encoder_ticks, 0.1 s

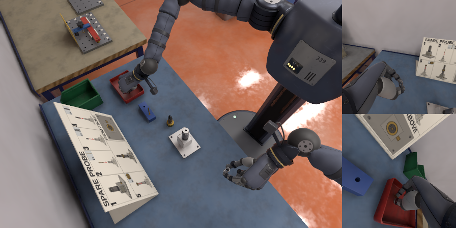R joints 88 68 -121 91 36 -49 64, 540 -520 844, -9 -34 -94, 97 -26 0, 0, tips 15 39 125, 16 57 126, 6 44 70, -10 40 63, -22 39 57. L joints 80 45 -82 126 -142 73 -59, 535 66 1054, 24 -56 -79, -92 -40 0, 2, tips 15 -35 124, 16 -58 126, 6 -45 63, -10 -43 56, -22 -42 51. Torso joints 717. Base. Camera 768 80 1723, -30 -37 -88, -76 65 -1
3045,2825,673,3085,2459,1487,2781,0,15,39,125,16,57,126,6,44,70,-10,40,63,-22,39,57,2955,2564,1116,3479,433,2883,1381,2,15,-35,124,16,-58,126,6,-45,63,-10,-43,56,-22,-42,51,717,0,0,2048

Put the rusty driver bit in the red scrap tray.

3045,2825,673,3085,2460,1487,2781,0,15,37,125,16,59,126,6,44,71,-10,40,63,-21,39,57,2955,2564,1116,3479,433,2883,1380,0,17,-47,120,18,-48,121,6,-45,63,-10,-43,55,-21,-41,52,717,0,0,2048
